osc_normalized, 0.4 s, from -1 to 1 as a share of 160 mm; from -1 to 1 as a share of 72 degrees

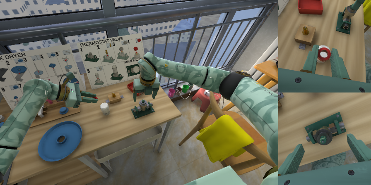R 519 -166 124, 7 4 -100, -8 -100 -5, 89. L 574 79 141, 11 -76 -64, -99 -15 0, 25. Camera 149 -23 594, 64 -20 -74, -29 -96 0

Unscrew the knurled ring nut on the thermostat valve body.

[0.004, 0.007, -0.186, -0.028, 0.040, -0.023, -0.62, 0.000, 0.000, 0.000, 0.000, 0.000, 0.000, 1.00]
